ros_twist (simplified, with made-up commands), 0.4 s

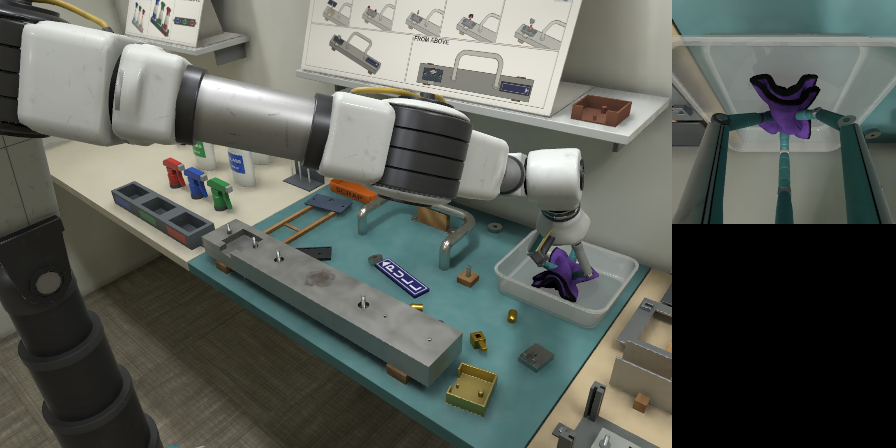R 735 -524 35, 47 -1 -88, 47 85 24, 19, tips 0 -15 198, 17 15 199, -9 6 198. Base. Camera -146 -768 672, 61 59 -52, 66 -75 -8

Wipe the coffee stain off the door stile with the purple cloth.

twist: {linear: {x: -0.006, y: -0.001, z: -0.003}, angular: {x: 0.00, y: 0.00, z: 0.00}}
gripper: {position: 0.040}
thumb: {thumb_x: 0.000, thumb_y: 0.000, thumb_z: 0.000}
index: {index_x: 0.000, index_y: 0.000, index_z: 0.000}
middle: {middle_x: 0.000, middle_y: 0.000, middle_z: 0.000}
cmd_vel: {linear: {x: 0.000, y: 0.000}, angular: {z: 0.000}}
